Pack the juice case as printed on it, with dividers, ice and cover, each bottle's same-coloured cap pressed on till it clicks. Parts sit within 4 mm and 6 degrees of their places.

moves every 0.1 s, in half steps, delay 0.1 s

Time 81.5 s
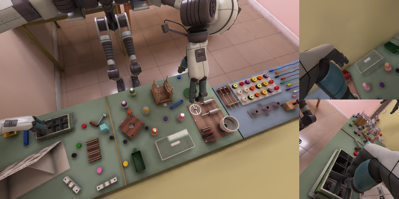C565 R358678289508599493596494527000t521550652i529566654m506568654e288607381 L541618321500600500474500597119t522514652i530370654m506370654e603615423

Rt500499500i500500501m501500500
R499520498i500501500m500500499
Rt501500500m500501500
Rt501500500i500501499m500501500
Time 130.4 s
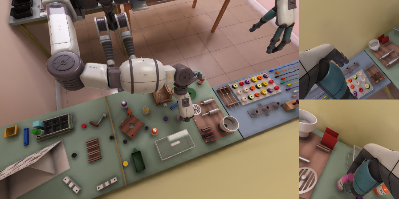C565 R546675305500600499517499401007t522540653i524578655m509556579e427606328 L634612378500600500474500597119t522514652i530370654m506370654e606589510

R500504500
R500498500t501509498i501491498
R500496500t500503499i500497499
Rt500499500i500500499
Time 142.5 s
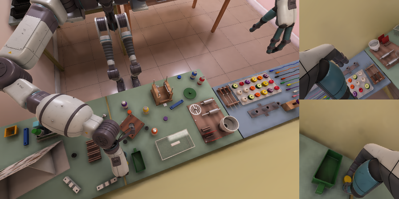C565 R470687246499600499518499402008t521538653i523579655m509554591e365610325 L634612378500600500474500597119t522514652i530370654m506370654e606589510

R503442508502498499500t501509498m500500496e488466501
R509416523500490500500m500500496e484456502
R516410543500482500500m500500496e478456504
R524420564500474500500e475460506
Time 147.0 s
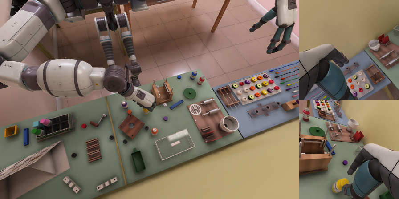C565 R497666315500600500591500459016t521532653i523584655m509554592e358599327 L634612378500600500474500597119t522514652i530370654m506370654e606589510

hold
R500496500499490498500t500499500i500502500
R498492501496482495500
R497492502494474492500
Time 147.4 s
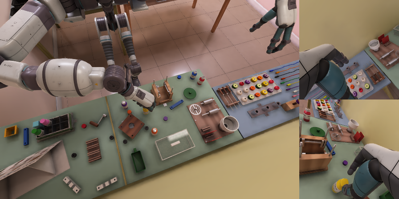C565 R497666316500600499592500462016t521532654i523584655m509554593e358599327 L634612378500600500474500597119t522514652i530370654m506370654e606589510

R495494504492468493500t500499500
R495496504492464493500e486500505
R495498504492464493500
R495500504492464493500
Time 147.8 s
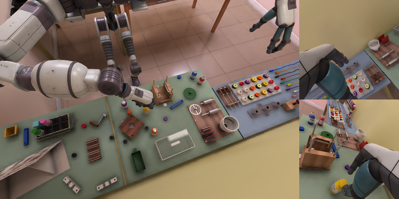C565 R496665316506600495598494484018t521531653i523586655m509554593e354600328 L634612378500600500474500597119t522514652i530370654m506370654e606589510

R496500505491464494500
R497500502491464494500
R497500502491466494500e494512502
R495502504490466497500
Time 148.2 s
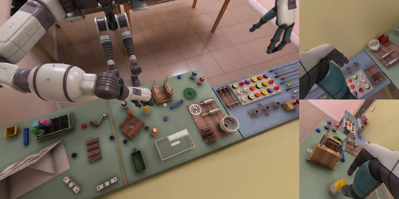C565 R495664317512599490599489511018t521531653i523586655m509554593e352603329 L634612378500600500474500597119t522514652i530370654m506370654e606589510

R495502504490464497500
R495502504489464495500
R497502502488466497500
R495502504486466498500
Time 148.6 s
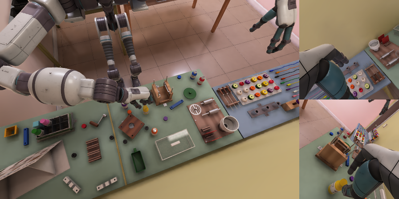C565 R495664317518597486592488537018t521531653i523586655m509554593e351607329 L634612378500600500474500597119t522514652i530370654m506370654e606589510

R498500504486466498500e510508497
R495502504487466499500
R497502502487466499500
R496504505484466499500
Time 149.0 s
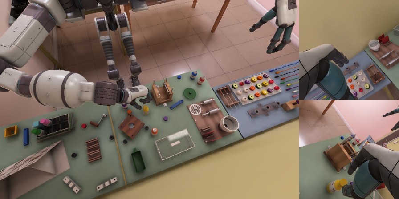C565 R494665318524595482580492560018t521531653i523586655m509554593e353610329 L634612378500600500474500597119t522514652i530370654m506370654e606589510

R498506504484468499500
R497506502487472499500
R498510501491478501500e512500496
R502516499
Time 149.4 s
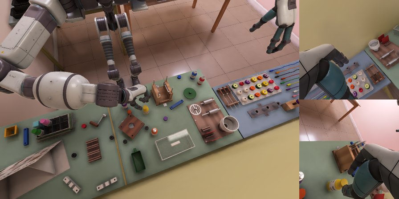C565 R493666319530593478563498577018t521531653i523586655m509554593e355613328 L634612378500600500474500597119t522514652i530370654m506370654e606589510

R506522495498498501500
R508526494
R508524494
R505516496
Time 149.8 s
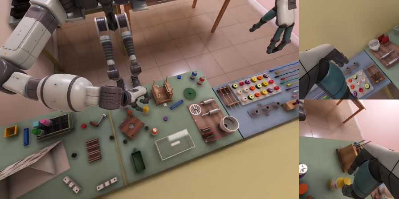C565 R494670318530593477559501580018t521531653i523586655m509554593e357614328 L634612378500600500474500597119t522514652i530370654m506370654e606589510

hold
hold
Rt500503500i499499500
Rt500506500i500496500
hold
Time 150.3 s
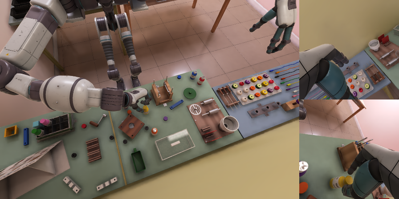C565 R495672317530593477559501580018t521531653i523586655m509554593e358616328 L634612378500600500474500597119t522514652i530370654m506370654e606589510

Rt500505500i500496500
Rt500505500i500496500
Rt500505500i500496500
Rt500501500i500499500
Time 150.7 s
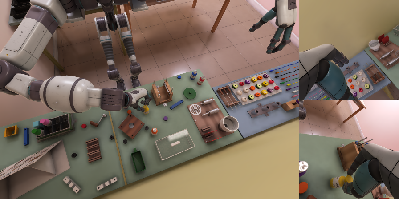C565 R495672317530593477560501580009t521538654i523581655m509554593e358616328 L634612378500600500474500597119t522514652i530370654m506370654e606589510

Rt501504499i501496499m500500499
Rt501507498i501493498m500500496
hold
Rt501508498i501492499m500500496
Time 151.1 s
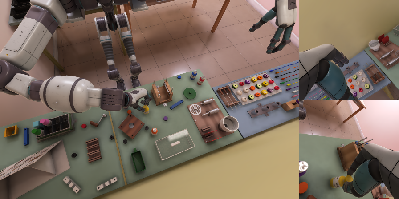C565 R495672317530593477560501580007t521539654i523580655m509554591e358616328 L634612378500600500474500597119t522514652i530370654m506370654e606589510

Rm500500496
Ri501492498m500500496
Rm500500496
hold
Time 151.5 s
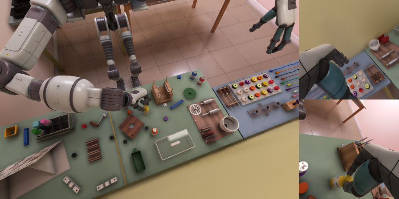C565 R495672317530593477560501580007t522539653i523580655m509554586e358616328 L634612378500600500474500597119t522514652i530370654m506370654e606589510

Ri501493498m500500496
R500498500
R500490500501500502500m500500496
R500482500505500506500
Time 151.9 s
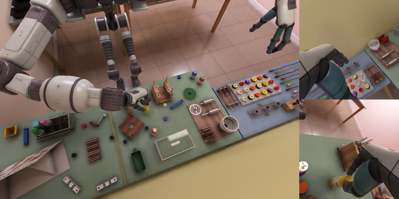C565 R495672317530593477560501580007t522539653i523580655m509554582e358616328 L634612378500600500474500597119t522514652i530370654m506370654e606589510

R503484498512500516500m500501498
R508490494518500524500e557476483
R512494493521500529500e569472482
R512496493521500529500e573476484
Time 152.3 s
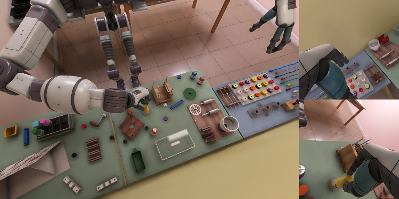C565 R495669317520597485559500580007t522539653i523580655m509555579e364612326 L634612378500600500474500597119t522514652i530370654m506370654e606589510

R510498493519500526500
R506498495513500521500
R503500498507500512500
hold
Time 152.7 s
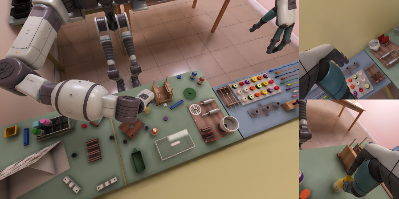C565 R496668317502600498559500580007t522539653i523580655m509555579e377609323 L634612378500600500474500597119t522514652i530370654m506370654e606589510

hold
hold
R499504498t501511497i502489497m500501500
R496508498t501512497i502488497
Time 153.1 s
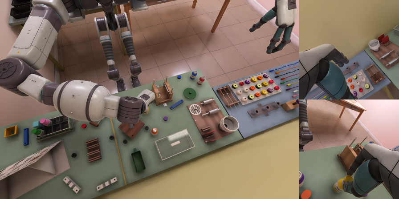C565 R496668317500600499559501581007t522539653i523580655m509555579e378608323 L634612378500600500474500597119t522514652i530370654m506370654e606589510

R497510500t501513496
R500512500
R500516500t501510497i501490497
R500520500t501506498i501493498
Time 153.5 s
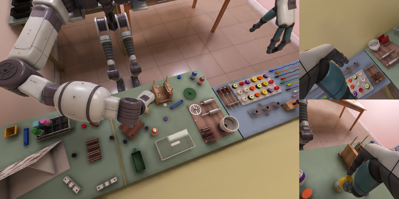C565 R496671316500600499559501581007t522540653i523580655m509556579e378610323 L634612378500600500474500597119t522514652i530370654m506370654e606589510

R500526500t500504499i500494499m500500501
R500528500e504506499
R500524500498500501500t501507499i501494499e500502500
Rt501508498i501493498
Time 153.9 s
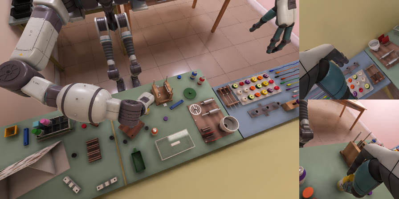C565 R496676316500600499559501581004t522541653i524577654m509556579e378612323 L634612378500600500474500597119t522514652i530370654m506370654e606589510

Rt500503499i500499499
Rt500502500i500498500m500499501
hold
Rt499496502i499504502m499499513
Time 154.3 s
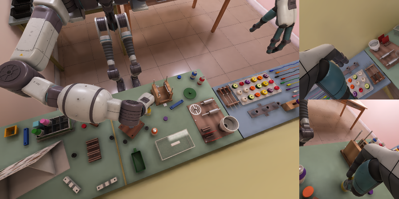C565 R496676316500600499559501581000t522546652i524574654m509555580e378612323 L634612378500600500474500597119t522514652i530370654m506370654e606589510

Rt499499501i499501501
Rt499494501i499503501m500500507
Rt500493500i500504500m500500503
R500498500t500489500i499508500
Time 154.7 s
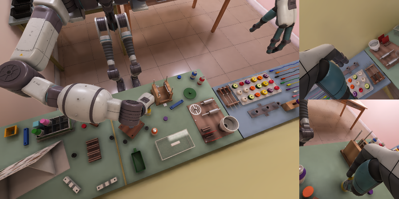C565 R496676316500600499559501581003t521542653i524576655m508554591e378612323 L634612378500600500474500597119t522514652i530370654m506370654e606589510

Rm500500502
hold
hold
R500498500
R500472500
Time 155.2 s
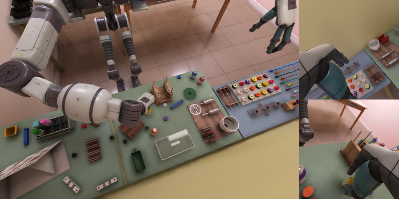C565 R496676316500600499559501581016t521533653i523584655m509554593e378612323 L634612378500600500474500597119t522514652i530370654m506370654e606589510

R500440500
R500446500e499472498
R498478501e497484500
hold
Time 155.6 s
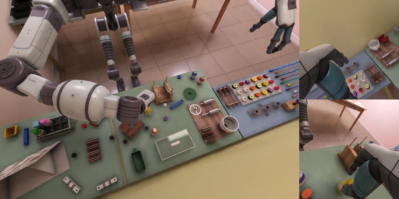C565 R496667316500600498559502580016t521532653i523584655m509554593e378608323 L634612378500600500474500597119t522514652i530370654m506370654e606589510

hold
hold
hold
R505498496t500503500i500496500
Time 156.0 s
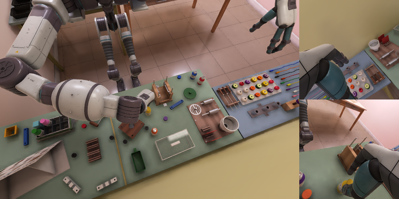C565 R496667316500600499559501580016t521532653i523584655m509554593e378607323 L634612378500600500474500597119t522514652i530370654m506370654e606589510

R510498493t500506500i500494500
R512500493i501494500
R511504495t500505500i501494500
R510504493t500504500i501494500
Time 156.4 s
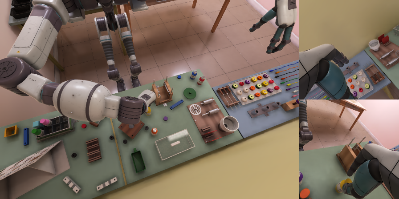C565 R498667315500600499559501581009t521537653i523579655m509554593e380607323 L634612378500600500474500597119t522514652i530370654m506370654e606589510

R510504493t500504500i501494500
R510502493t500504500i501494500
R510504493502500499500t500504500i501494500
R506510495t500504500i500494500
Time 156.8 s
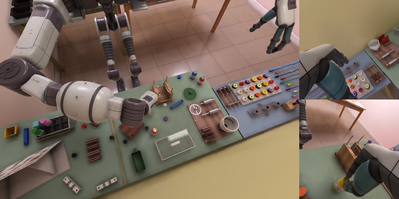C565 R500668314500600499559501581001t522542653i524572655m509554593e382608323 L634612378500600500474500597119t522514652i530370654m506370654e606589510

R502518499t500505500i500495500
R500524500t500505500
R500534500t500505500e498508501
R499534498t500506500e498508501
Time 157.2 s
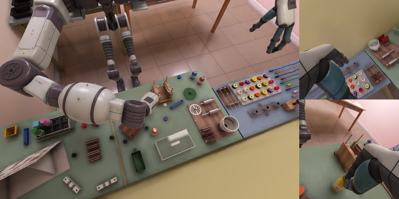C565 R501669314500600500559500581000t521545654i525566655m509554593e383610323 L634612378500600500474500597119t522514652i530370654m506370654e606589510

Rt501507498i501495499m500500499
Rt501509497i501493498m500500497
Rt501507498i501496499
Rt501516495i502488496m500500496
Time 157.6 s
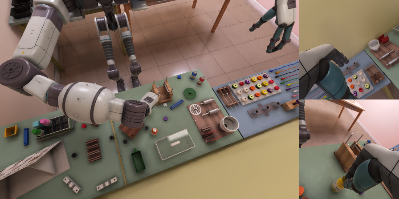C565 R501669314501600500559500580000t521545654i525565655m509554592e383609323 L634612378500600500474500597119t522514652i530370654m506370654e606589510

R499538498t501514496i502489497m500500496
R499542498t501511497i501492498m500500496
Rt501504499i500499500
Rt501504499m500500501
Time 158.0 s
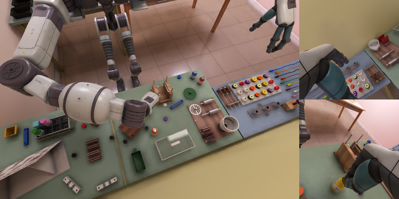C565 R501669314501600500559500580000t521548654i525562654m509555587e384610323 L634612378500600500474500597119t522514652i530370654m506370654e606589510

Rt502514495i502490496m500500501
Rt502515495i502489496m500500498
R495538494t502516495i502488496m500500496
R494520495t502515495i503485494
R494500495i502486495m500500497
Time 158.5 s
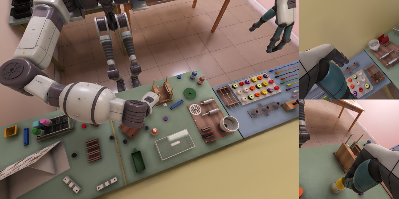C565 R501669314501600500559499581000t521548653i526562654m509555585e384610323 L634612378500600500474500597119t522514652i530370654m506370654e606589510

R496494495t501507497i500495498m500500501
R499494498t501493500i498511501m500500506
R500494503t501484500i497520501m500499509
Rt501483500i497521501m500500508
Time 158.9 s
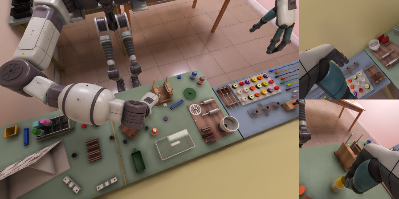C565 R500668313500600500559500581000t520547653i525564655m509554585e383609323 L634612377500600500474500597119t522514652i530370654m506370654e606589510

R500500503t500488500i498515500
hold
R500502503
hold
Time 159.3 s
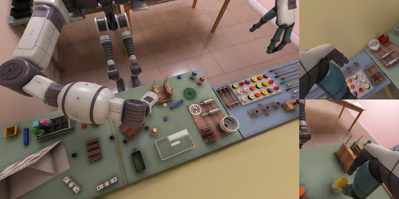C565 R500668314500600499559500581017t521531653i523584655m509554593e383609323 L634612378500600500474500597119t522514652i530370654m506370654e606589510

R500500503
R500502503
R498510501e497496500
R498518501
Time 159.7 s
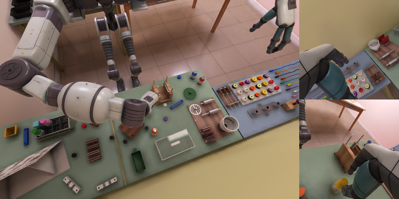C565 R500668314500600499559500581018t521531653i523585655m509554593e383609323 L634612378500600500474500597119t522514652i530370654m506370654e606589510

R500520500
R500520500t500502500i500497500
R500514500t500505500i501494500
R500508500t500505500
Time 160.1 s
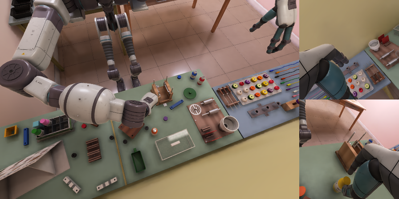C565 R500672314500600499559500581018t521531653i523585655m509554593e383610323 L634612378500600500474500597119t522514652i530370654m506370654e606589510

R500504500t500505500i501494500
Rt500504500i500494500
Rt500499500i500497500
Rt500503499i500496498m500500499
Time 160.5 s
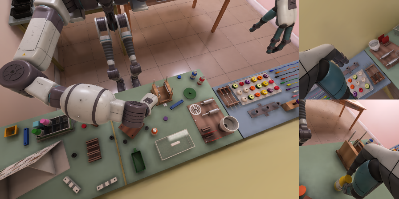C565 R500673314500600499559500581010t521536653i524578655m509554593e383611323 L634612378500600500474500597119t522514652i530370654m506370654e606589510

Rt501508498i502492497m500500496
R500496500t501513497i502489497
R497472500500502500500t501512497m500500496
R489446498500504500500m500500496e484468499
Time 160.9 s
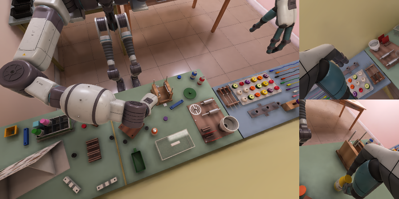C565 R500673314500600499559500581009t521536653i524576655m509554590e382611323 L634612378500600500474500597119t522514652i530370654m506370654e606589510

R465428493500510500500m500500496e455458503
R442424488500516500500i501489496m500500496e429458508
R418438483500524500500m500500496e406468514
R404458481500528500500e392478522
